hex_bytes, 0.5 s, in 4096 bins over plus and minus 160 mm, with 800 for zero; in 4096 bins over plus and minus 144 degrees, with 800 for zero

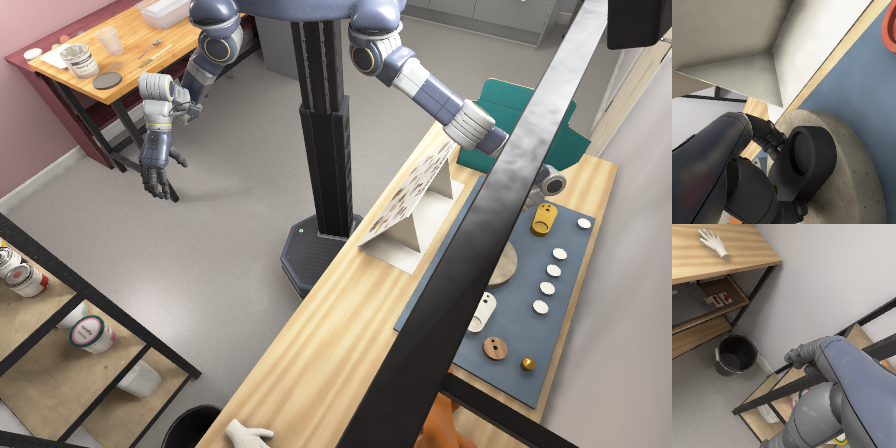R -484 732 710, 0 100 0, -23 0 -97, 96, tips 15 -12 123, 21 106 124, 4 106 125, -13 107 122, -28 104 102. L 384 954 621, -16 83 -54, 97 2 -26, 49, tips 15 -15 124, 24 -78 125, 7 -79 126, -10 -43 56, -22 -42 51. Base. Camera 1021, -5 80 59, 100 6 0

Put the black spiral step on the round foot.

7FC7FF8028008008000008008008008008008008008008008008008008008008008097FD8048008008006977DD9DE86E80E6F68268126F483C800800800800800800800800800
